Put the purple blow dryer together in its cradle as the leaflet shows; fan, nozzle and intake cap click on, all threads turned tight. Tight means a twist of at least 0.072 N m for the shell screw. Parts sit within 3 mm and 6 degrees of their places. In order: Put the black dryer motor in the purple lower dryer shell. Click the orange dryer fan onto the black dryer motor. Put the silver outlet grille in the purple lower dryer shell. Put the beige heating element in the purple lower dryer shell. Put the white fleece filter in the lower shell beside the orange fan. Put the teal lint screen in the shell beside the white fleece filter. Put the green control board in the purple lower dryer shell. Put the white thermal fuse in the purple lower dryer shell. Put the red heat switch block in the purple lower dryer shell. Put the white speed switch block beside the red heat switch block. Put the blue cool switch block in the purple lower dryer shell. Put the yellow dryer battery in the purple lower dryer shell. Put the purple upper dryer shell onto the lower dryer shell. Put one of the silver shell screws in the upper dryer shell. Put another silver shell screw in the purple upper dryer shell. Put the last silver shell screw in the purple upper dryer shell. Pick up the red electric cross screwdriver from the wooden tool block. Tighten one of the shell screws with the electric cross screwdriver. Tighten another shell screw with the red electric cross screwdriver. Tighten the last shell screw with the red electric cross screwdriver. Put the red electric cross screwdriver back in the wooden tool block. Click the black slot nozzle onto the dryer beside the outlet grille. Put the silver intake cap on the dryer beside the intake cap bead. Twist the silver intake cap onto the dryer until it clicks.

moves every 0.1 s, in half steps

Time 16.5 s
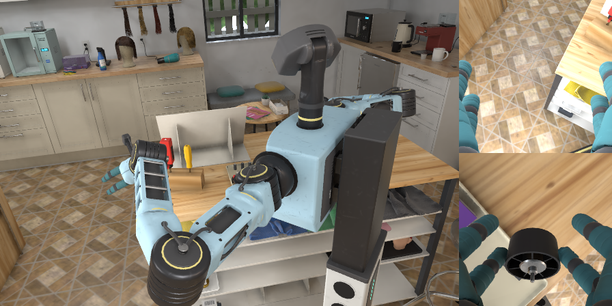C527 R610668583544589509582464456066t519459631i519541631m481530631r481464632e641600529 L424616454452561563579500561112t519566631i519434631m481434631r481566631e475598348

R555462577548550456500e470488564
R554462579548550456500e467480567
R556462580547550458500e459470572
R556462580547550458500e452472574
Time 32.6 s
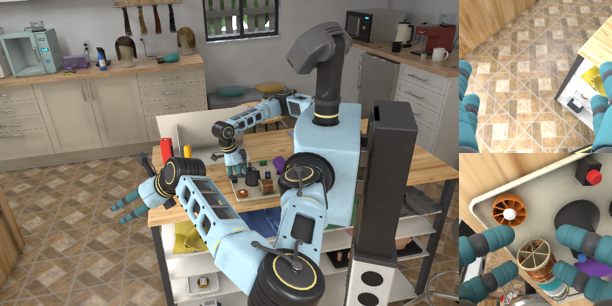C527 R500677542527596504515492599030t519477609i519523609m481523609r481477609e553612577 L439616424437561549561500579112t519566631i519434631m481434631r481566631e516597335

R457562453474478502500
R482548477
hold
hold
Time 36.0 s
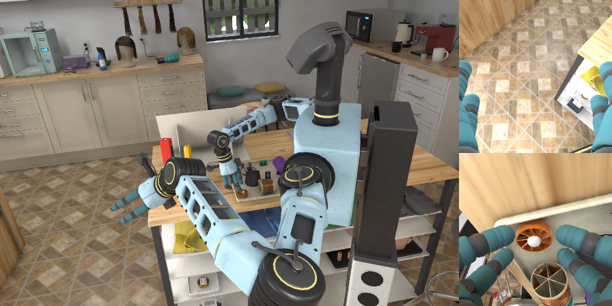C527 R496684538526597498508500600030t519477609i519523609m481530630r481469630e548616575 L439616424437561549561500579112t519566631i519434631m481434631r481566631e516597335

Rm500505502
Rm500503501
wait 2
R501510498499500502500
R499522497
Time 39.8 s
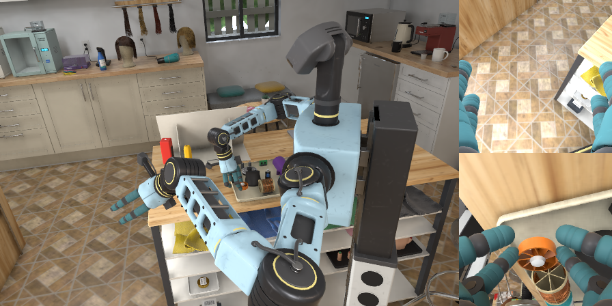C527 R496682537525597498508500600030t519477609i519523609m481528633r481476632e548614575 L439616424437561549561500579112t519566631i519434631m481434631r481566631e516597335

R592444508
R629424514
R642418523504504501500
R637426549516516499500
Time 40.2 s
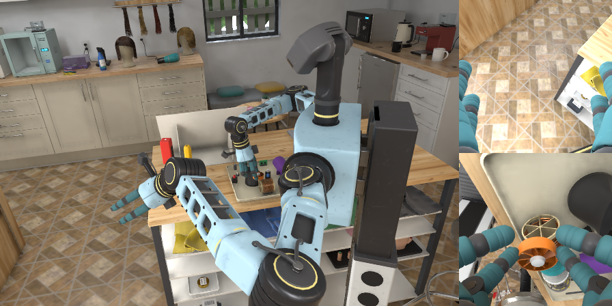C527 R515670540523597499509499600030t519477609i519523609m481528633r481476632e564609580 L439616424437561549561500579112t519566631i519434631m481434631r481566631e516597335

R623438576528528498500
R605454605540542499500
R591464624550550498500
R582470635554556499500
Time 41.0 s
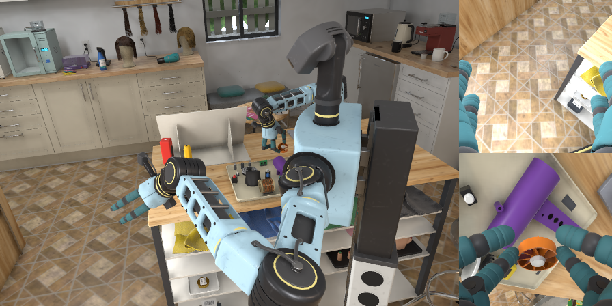C527 R543659579532589534557454568030t519477609i519523609m481528633r481476632e599600577 L439616424437561549561500579112t519566631i519434631m481434631r481566631e516597335

R576474640560558501500e548490480
R577474641560558501500e539496483
R577474641560556501500
R577474641560556501500
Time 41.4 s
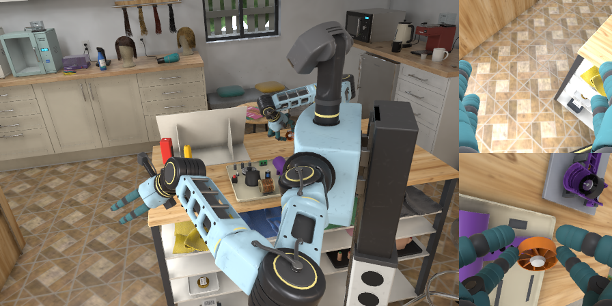C527 R555655602545576548573439529030t519477609i519523609m481528633r481476632e605598574 L439616424437561549561500579112t519566631i519434631m481434631r481566631e516597335

R574474642560556501500
R574474642560556501500
R574476642560556501500
R574476642560556501500
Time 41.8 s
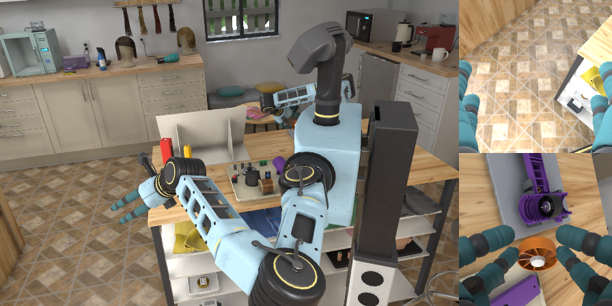C527 R567651625561560552576436485030t519477609i519523609m481528633r481476632e605598574 L439616424437561549561500579112t519566631i519434631m481434631r481566631e516597335

R574476642559554502500
R573478633560554501500
R570486617560554501500
R562502582559554499500
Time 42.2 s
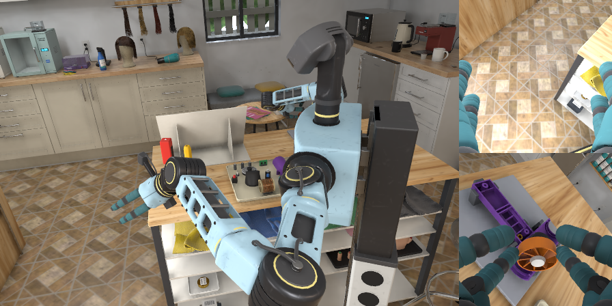C527 R579648646576544547565448444030t519477609i519523609m481528633r481476632e598600577 L439616425437561549561500579112t519566631i519434631m481434631r481566631e516597335

R551520545560554501500
R543540505560554501500
R536552479559554502500
R532560461558556501500
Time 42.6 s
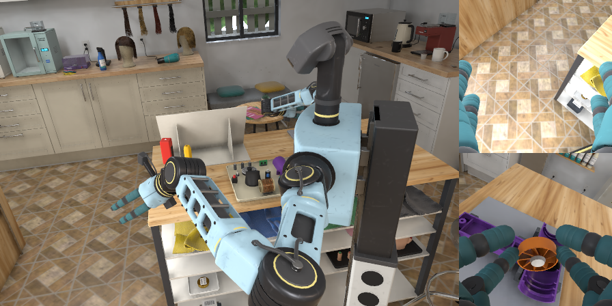C527 R586654648589532534542472414030t519477609i519523609m481528633r481476632e588605580 L439616425437561549561500579112t519566631i519434631m481434631r481566631e516597335

R529564455555554502500
R524570458548548501500
R520572465539538500500
R512572476524524500500
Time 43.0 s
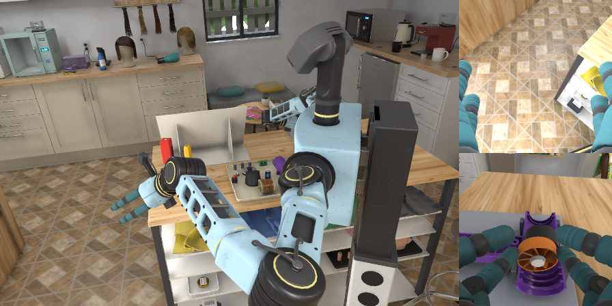C527 R590665641595525517519496402030t519477609i519523609m481528633r481476632e580612580 L439616425437561549561500579112t519566631i519434631m481434631r481566631e516597335

R509566487e455534495
R513554495e469526496
R522538500
R520522502501500503500
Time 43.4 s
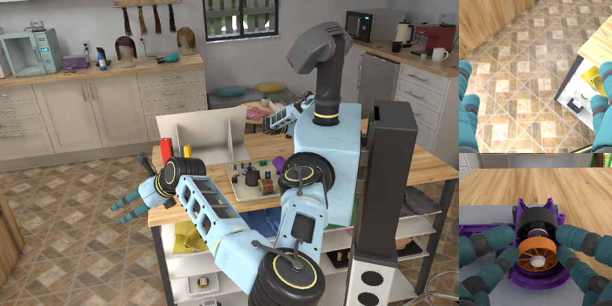C527 R592674641596524515515499401030t519477609i519523609m481528633r481476632e574617580 L439616425437561549561500579112t519566631i519434631m481434631r481566631e516597335

hold
hold
hold
hold
R504500498
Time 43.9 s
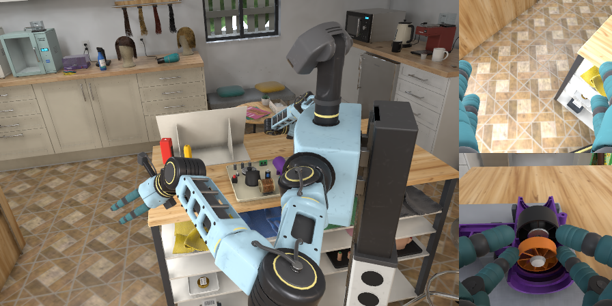C527 R593675641596525515515500401030t519477609i519523609m481528633r481476632e574617580 L439616424437561549561500579112t519566631i519434631m481434631r481566631e516597335

R508500496
R509502497501502498500
R512502496
R511502498
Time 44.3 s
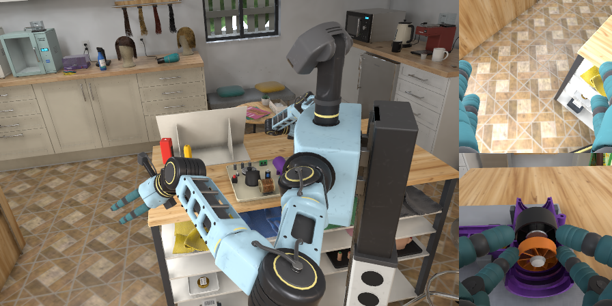C527 R595675640596524514514500401030t519477609i519523609m481528633r481476632e575617580 L439616424437561549561500579112t519566631i519434631m481434631r481566631e516597335

R510500500r500502499
R512500501r500503498
R512502501r500505497
R510502502r500510497
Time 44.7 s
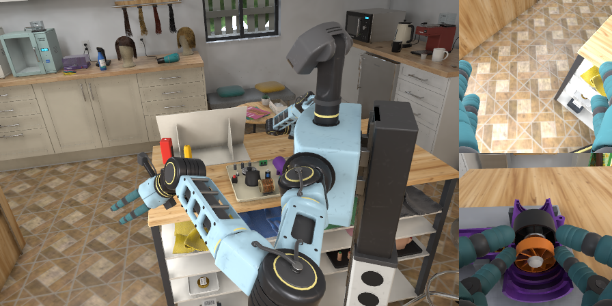C527 R596675640596524514514500401030t519477609i519523609m481526633r481473631e575617580 L439616424437561549561500579112t519566631i519434631m481434631r481566631e516597335

R509502501r500514496
Rr500516497
hold
R504500501
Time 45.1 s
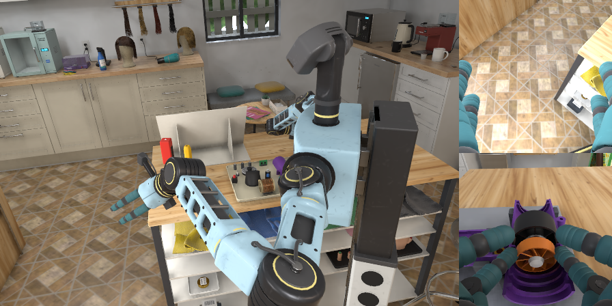C527 R596675641596524514514500401030t519477609i519523609m481527633r481475631e576617580 L439616424437561549561500579112t519566631i519434631m481434631r481566631e516597335

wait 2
R506502499
R507502500
hold
R507502500
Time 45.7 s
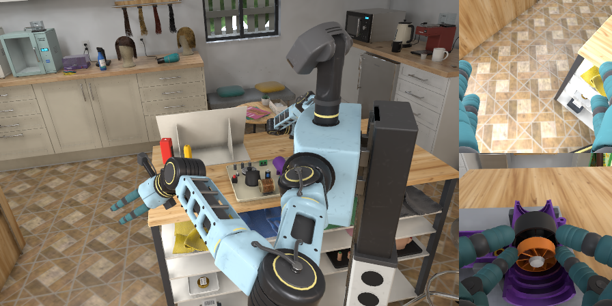C527 R597675641596524514514500401030t519477609i519523609m481527633r481475631e576617580 L439616424437561549561500579112t519566631i519434631m481434631r481566631e516597335

hold
hold
hold
Rm500513500r500486500
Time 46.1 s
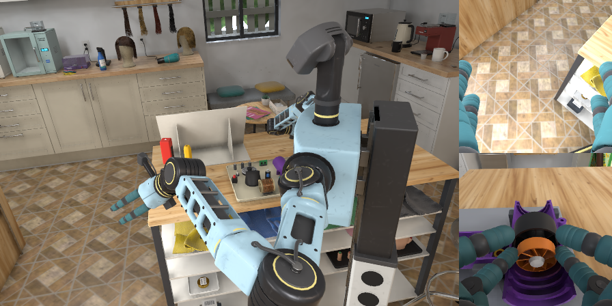C527 R597675641596524514514500401030t519477609i519523609m481527633r481475631e576617580 L439616424437561549561500579112t519566631i519434631m481434631r481566631e516597335

Rm500516500r500485500
Rm500517500r500484500
Rm500518499r500483499
Rm500513499r500483499
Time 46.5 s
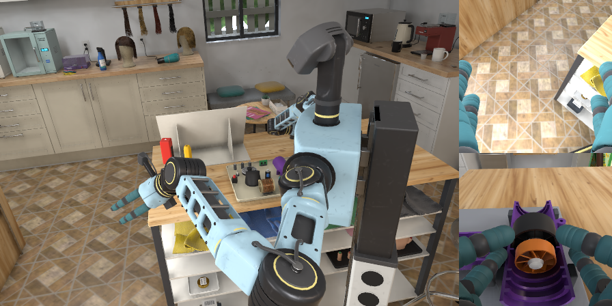C527 R598675641596524514514500401030t519477609i519523609m481545633r481460631e576617580 L439616424437561549561500579112t519566631i519434631m481434631r481566631e516597335

Rm500498500r500485499
Rm500491501r500492500
Rm500489500r500502500
Rm500493500
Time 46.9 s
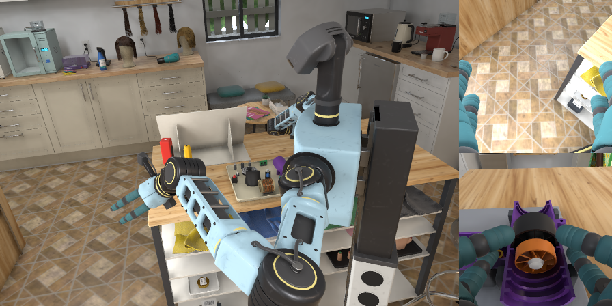C527 R598675641596524514514500401030t519477609i519523609m481539633r481454631e576617580 L439616424437561549561500579112t519566631i519434631m481434631r481566631e516597335

Rm500496500
hold
Rm500498500
Rm500497500
Rm500496500
R497498498m500495500
R490492498m500495500
R483490496499498504500m500495500
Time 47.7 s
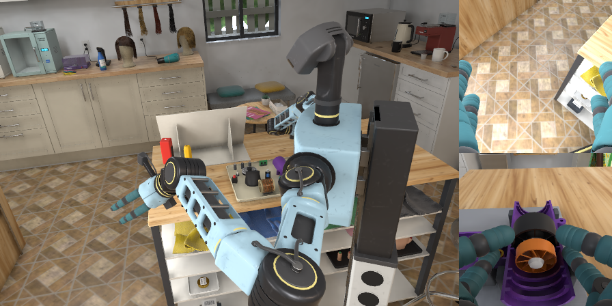C527 R597675641596524514514500401030t519477609i519523609m481535633r481455631e576617580 L439616424437561549561500579112t519566631i519434631m481434631r481566631e516597335

R482490495498498510500
R483490493497496518500m500501499
R489492492497496522500m500504499
R493494493497498518500
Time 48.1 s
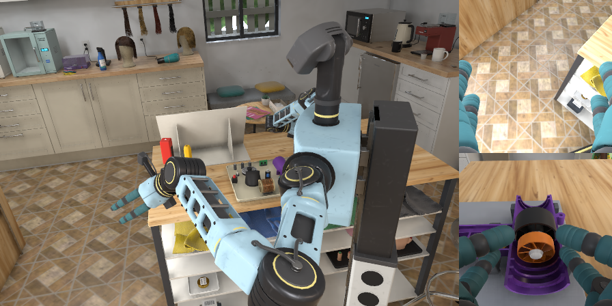C527 R594674640594532515516500401030t519477609i519523609m481533633r481456631e580613580 L439616425437561549561500579112t519566631i519434631m481434631r481566631e516597335

Rm500504499
Rm500502499
hold
hold
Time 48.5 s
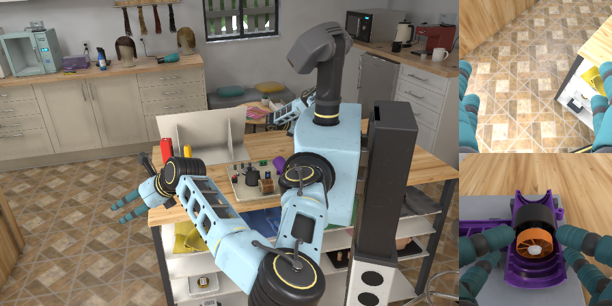C527 R593673640592536515516500401030t519477609i519523609m481537632r481456631e581612580 L439616425437561549561500579112t519566631i519434631m481434631r481566631e516597335

R498496496499498509500
R493494495497498518500
R493494495497498518500
hold
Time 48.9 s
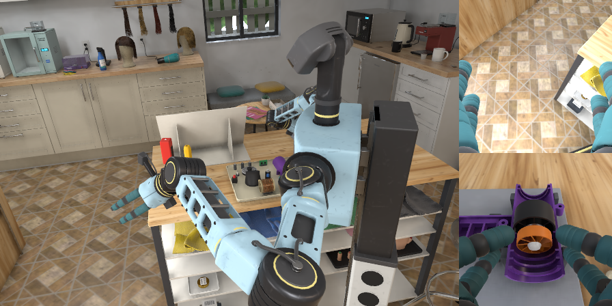C527 R592673639589543516517500402030t519477609i519523609m481537631r481456631e584610580 L439616425437561549561500579112t519566631i519434631m481434631r481566631e516597335

hold
hold
hold
Rm500486500r500513501
Rm500490502r500512502
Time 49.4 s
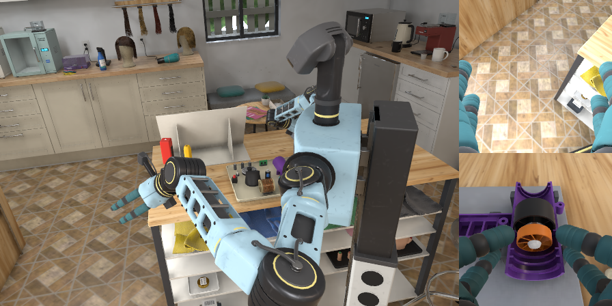C527 R592673639589544516517500402030t519477609i519523609m481535632r481458631e585609580 L439616425437561549561500579112t519566631i519434631m481434631r481566631e516597335

Rm500490502r500511502
Rm500490501r500511501
Rm500488500r500512501
Rm500487499r500512500
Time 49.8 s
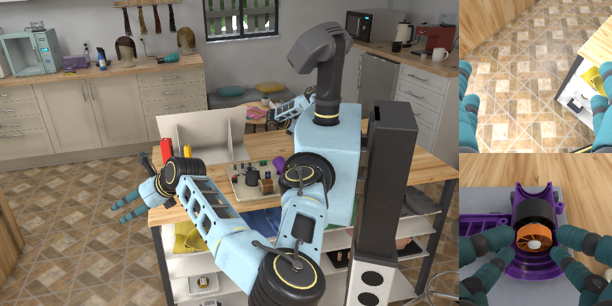C527 R592673639589544516517500402030t519477609i519523609m481521633r481472633e585609580 L439616425437561549561500579112t519566631i519434631m481434631r481566631e516597335

Rm500487498r500512499
Rr500513498
Rr500513498
hold
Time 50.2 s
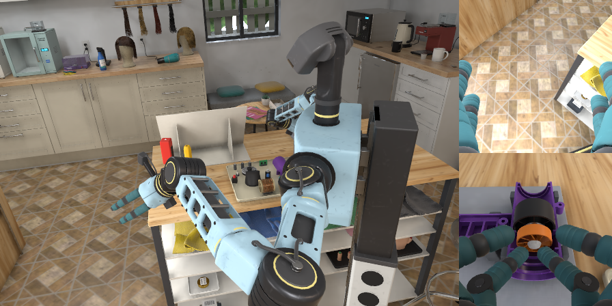C527 R592673639589544516517500402030t519477609i519523609m481509632r481487632e585609580 L439616425437561549561500579112t519566631i519434631m481434631r481566631e516597335

hold
R506506499
R508514498
R512518501
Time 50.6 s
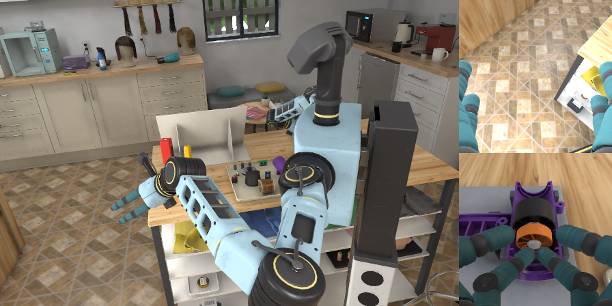C527 R593674640589544516517500402030t519477609i519523609m481508631r481492631e585609580 L439616425437561549561500579112t519566631i519434631m481434631r481566631e516597335

R512516501
R514510500
R513506499
R514502500
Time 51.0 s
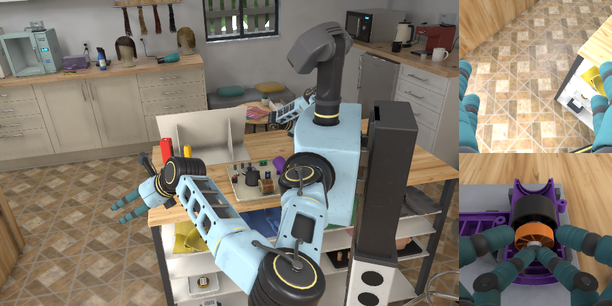C527 R595676640589544516517500402030t519477609i519523609m481508631r481492631e584610580 L439616425437561549561500579112t519566631i519434631m481434631r481566631e516597335

R514500500
R514500500
R517500500r500499500
R520500502
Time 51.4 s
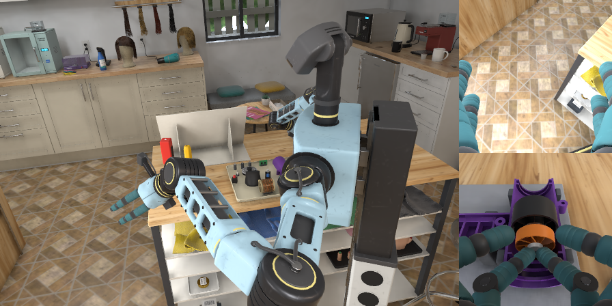C527 R595676640588544516518500402030t519477609i519523609m481508631r481492631e585610580 L438617424437561549561500579112t519566631i519434631m481434631r481566631e516597335

R523500502r500499501
hold
R522500503m500501500r500500502
hold
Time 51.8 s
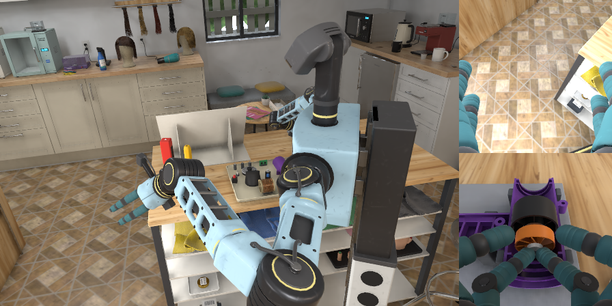C527 R595676640588545516518500402030t519477609i519523609m481508631r481492631e586609580 L438617424437561549561500579112t519566631i519434631m481434631r481566631e516597335

hold
R522500500500500497500
Rm500499501r500499501
Rm500498501r500498501
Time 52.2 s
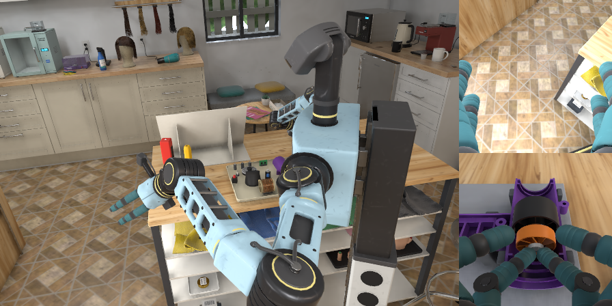C527 R596676640588545517519500402030t519477609i519523609m481509631r481493631e586609580 L438617424437561549561500579112t519566631i519434631m481434631r481566631e516597335

R522500500r500497501
R516500501m500498501
R506498499
R496492499m500500502r500500502
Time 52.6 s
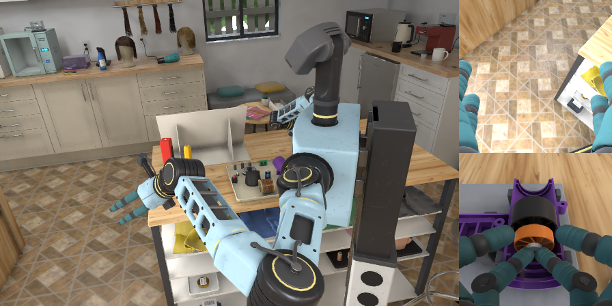C527 R596676640588545516518500402030t519477609i519523609m481507631r481491631e586609580 L438617424437561549561500579112t519566631i519434631m481434631r481566631e516597335

R488482496
R483464496m500502499r500502500
R482444495m500505499r500502498
R482440495m500502498
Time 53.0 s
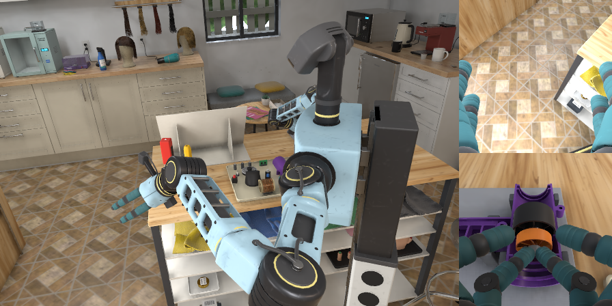C527 R594672640588544516518500402030t519477609i519523609m481508631r481492632e587608580 L439616425437561549561500579112t519566631i519434631m481434631r481566631e516597336

Rm500500499r500500499
hold
R501492498m500499500
hold
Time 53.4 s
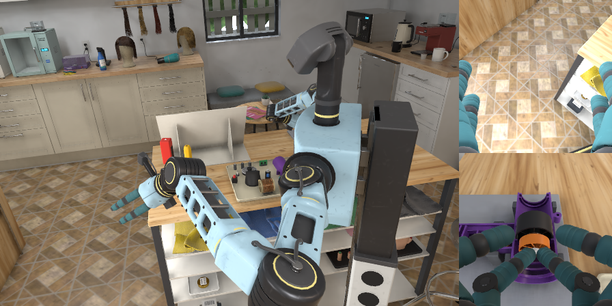C527 R592667639588544516518500402030t519477609i519523609m481508631r481492630e588606580 L439616425437561549561500579112t519566631i519434631m481434631r481566631e516597335

hold
hold
R499498497
hold
hold
R501498498
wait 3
R501498498
R502498497
hold
hold
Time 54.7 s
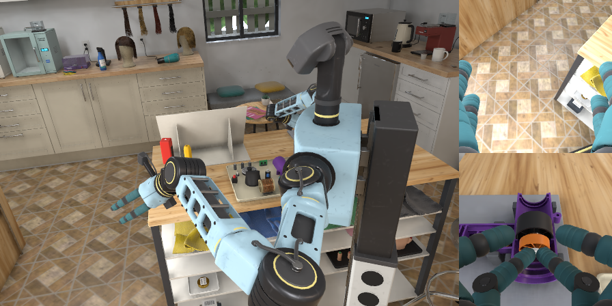C527 R592667639588544516518500402030t519477609i519523609m481508631r481492630e588606580 L439616425437561549561500579112t519566631i519434631m481434631r481566631e516597335

hold
Rr500499501
Rt500495507i500505507m500508503r500491503
Rt500483518i500518518m500527506r500473506
Rt500469521i500533521m500546503r500454503
Rt500466514i500533516m500549498r500451498
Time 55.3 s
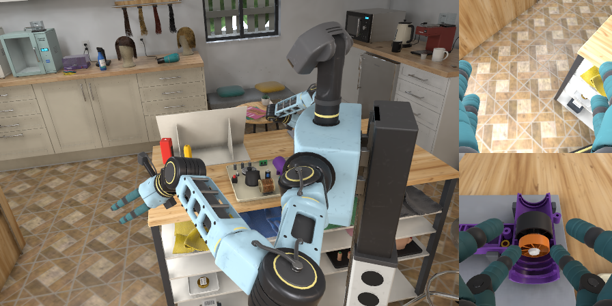C527 R592667639588544516518500402064t519459627i519539625m481531636r481469636e588606580 L439616425437561549561500579112t519566631i519434631m481434631r481566631e516597335

Ri500527506m500535495r500464495
Rt500487500m500519495r500481495
hold
hold
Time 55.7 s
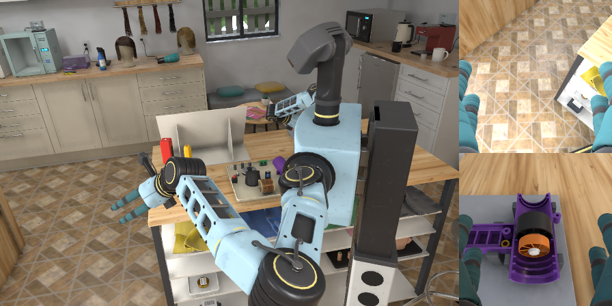C527 R592667639588544516518500402112t519434631i519565631m481565632r481435632e588606580 L439616425437561549561500579112t519566631i519434631m481434631r481566631e516597335

R462508467499496512500t500506500i500494500m500496499r500505499
R422520436497494522500t500512500i500488500m500489500r500511500
R392526410493492531500t500512500i500488500m500489500r500511500
R380528400490492535500t500511500i500489500m500489500r500511500
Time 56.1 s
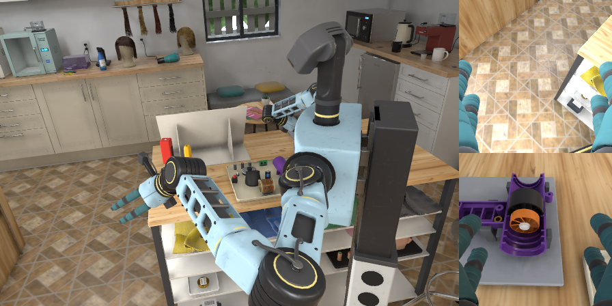C527 R582669632584552518521500402095t519444631i519556631m481557632r481443632e589605580 L439616425437561549561500579112t519566631i519434631m481434631r481566631e516597335

R379526394489492534500t500511500i500489500m500489500r500510500
R379522390489494534500t500511500i500489500m500489500r500510500
R383516385488494531500t500510500i500489500m500489500r500510500
R385510381488494528500t500504500i500496500m500496500r500509500
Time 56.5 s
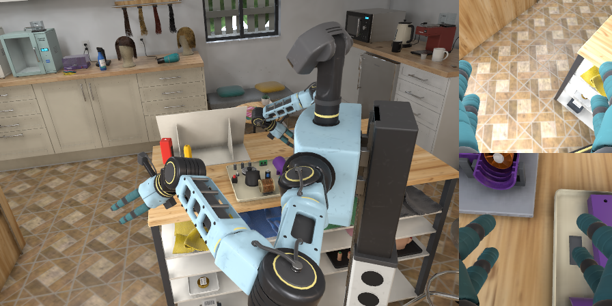C527 R563674615572567519526500403070t519458631i519544631m481544632r481455632e588605580 L439616425437561549561500579112t519566631i519434631m481434631r481566631e516597335

R387504378487496525500t500503500i500496500m500496500r500503500
R391500376488496524500i500497500m500497500r500503500
R395496371488496521500t500506499i500491499m500491499r500508499
R400492367487496518500t500501500i500498500m500498500r500502500
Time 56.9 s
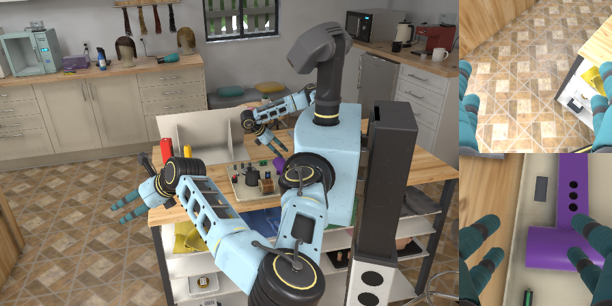C527 R544674596562577517529498404061t519461631i519539631m481539631r481461631e583607581 L439616424437561549561500579112t519566631i519434631m481434631r481566631e516597335

R405488363490496515500e434516503
R412484361490498510500t500498500m500502500r500498500
R417480357494498508500
R423476354
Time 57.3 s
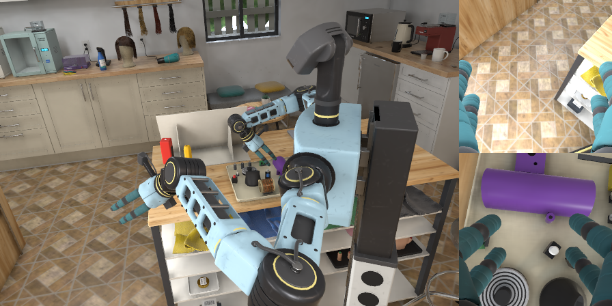C527 R529673574556582515531495405061t519461631i519539631m481539631r481461631e572610581 L439616424437561549561500579112t519566631i519434631m481434631r481566631e516597335

R430472349499498502500e394508485
R436470346502500497500e376492475
R442468345508502491500e363478463
R452468352512502489500e362476450
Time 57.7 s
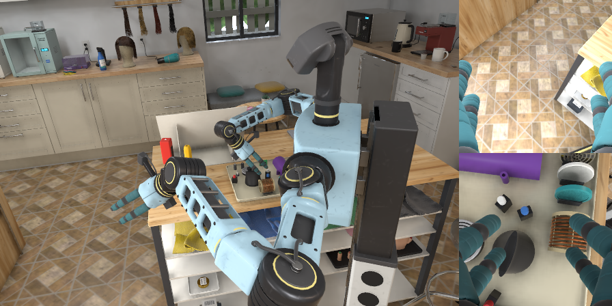C527 R518668550556581516532497405061t519461631i519539631m481539631r481461631e553611578 L439616424437561549561500579112t519566631i519434631m481434631r481566631e516597335

R468474392511502491500e398478458
R485484438
hold
hold
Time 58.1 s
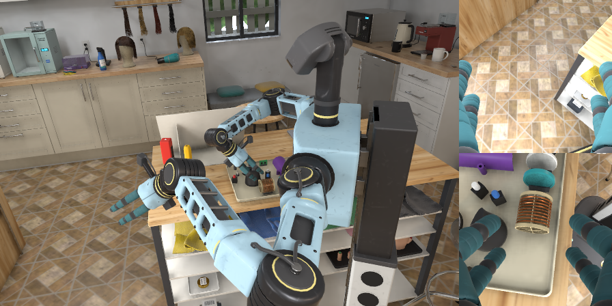C527 R514665536560578520531500405061t519461631i519539631m481539631r481461631e540608572 L439617424437561549561500579112t519566631i519434631m481434631r481566631e516597335

hold
hold
hold
hold
